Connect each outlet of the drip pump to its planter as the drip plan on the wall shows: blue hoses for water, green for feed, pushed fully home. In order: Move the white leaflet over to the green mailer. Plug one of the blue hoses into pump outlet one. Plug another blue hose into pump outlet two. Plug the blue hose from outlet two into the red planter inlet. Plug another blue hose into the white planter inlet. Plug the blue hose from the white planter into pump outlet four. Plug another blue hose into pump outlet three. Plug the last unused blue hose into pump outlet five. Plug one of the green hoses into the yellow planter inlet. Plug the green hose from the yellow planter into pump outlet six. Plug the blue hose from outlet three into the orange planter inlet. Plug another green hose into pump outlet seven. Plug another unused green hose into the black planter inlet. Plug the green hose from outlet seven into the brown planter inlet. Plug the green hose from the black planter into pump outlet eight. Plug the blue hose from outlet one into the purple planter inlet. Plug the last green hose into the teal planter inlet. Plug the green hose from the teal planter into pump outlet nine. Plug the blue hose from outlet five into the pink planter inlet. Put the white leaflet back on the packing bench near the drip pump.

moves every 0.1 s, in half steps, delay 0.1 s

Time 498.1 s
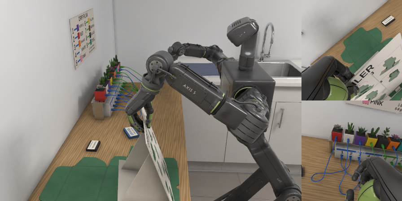C525 R507647629485591461406500535010t517530606i518565608m506544574r490540566l479539559e600622680 L495614448528596502595472488000t516460624i522447625m504449625r487452621l473451609e566599422

L502460501
hold
L504496499
hold
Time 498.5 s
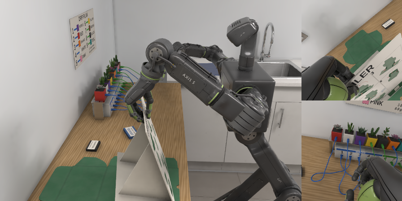C525 R507647629485591460406500535010t517530606i518565608m506544574r490540566l479539559e600622680 L495609448528596502595472488000t516460624i522447625m504449625r487452621l473451609e565597423

hold
L502496501
hold
Lt501475489m500506497r501502499
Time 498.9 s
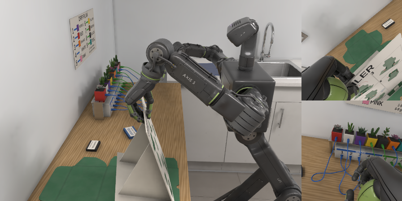C525 R507647629485591460406500535010t517530606i518565608m506544574r490540566l479539559e600622680 L495609448528596502595472488000t516460624i522447625m504449625r487452621l473451609e565597423

L504496501
hold
hold
Li498515493
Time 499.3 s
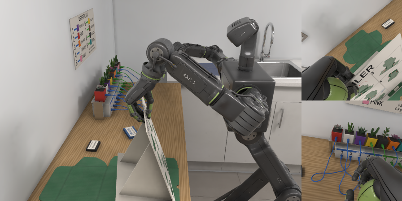C525 R507647629485591460406500535010t517530606i518565608m506544574r490540566l479539559e600622680 L496609448528596502595472488000t516460624i522446625m504449625r488452621l473451609e565597423

B500498500
B500491500
B500480500
B500470500
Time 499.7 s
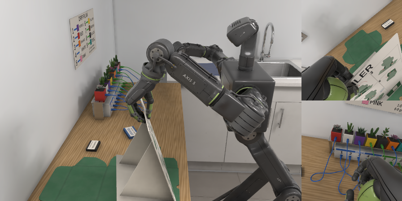C525 R507647631485591461406500535010t517530606i518565608m506544574r490540566l479539559e600622684 L496610450528596503595472488000t516460624i519446625m504449625r488453620l473451609e565597427

B500461500
Lt501476488i501516493r500501500 B500453500
B500447500
B500442500
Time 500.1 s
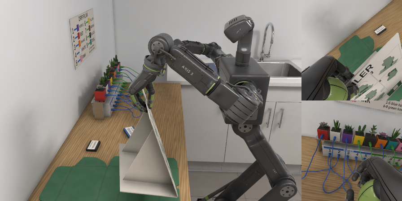C525 R509647653485591460406500535010t517530606i518565608m506544574r490540566l479539559e602622704 L497609472528596502595472488000t516461624i524448625m504449625r488452621l473451609e566596447

Lt500474488i496513494 B500440500
B499439500
Lr501504498 B499439500
B500441500
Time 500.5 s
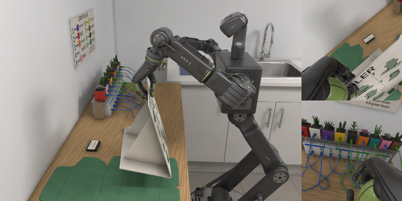C525 R511647679485591461406500535010t517530606i518565608m506544574r490540566l479539559e604622730 L499609498528596502595472488000t516460624i521447625m504449625r488452621l473451609e569597473

B500446499
B500452499
B500459500
B500467501
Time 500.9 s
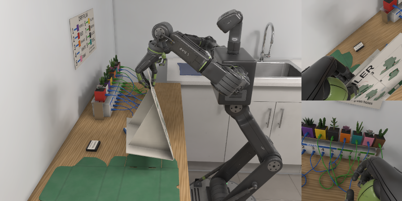C525 R512648701485591460406500535010t517530606i518565608m506544574r490540566l479539559e605622752 L500609521528596502595472488000t516460624i521447625m504449625r488452621l473451609e570597495

B500477500
B500488500
hold
hold
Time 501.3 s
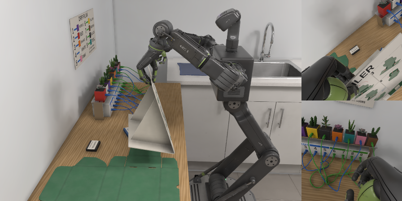C525 R513647707485591460406500535010t517530606i518565608m506544574r490540566l479539559e605622758 L501609527528596502595472488000t516460624i521447625m504449625r488452621l473451609e570597501

hold
hold
hold
hold
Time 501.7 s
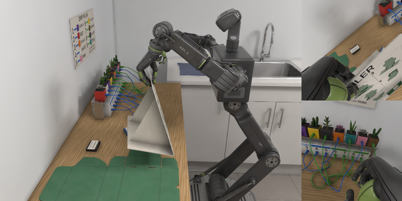C525 R512647706485591461406500535010t517530606i518565608m506544574r490540566l479539559e606622758 L501609525528596502595472488000t516460624i521447625m504449625r488452621l473451609e570597501

hold
hold
Lt499475489r500502499
hold
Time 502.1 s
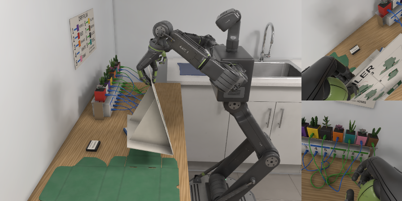C525 R513647707485591460406500535010t517530606i518565608m506544574r490540566l479539559e606622758 L501609526528596502595472488000t516460624i521447625m504449625r488452621l473451609e570597501

L506496519
L512496559
L516496589500498500500
L519496598
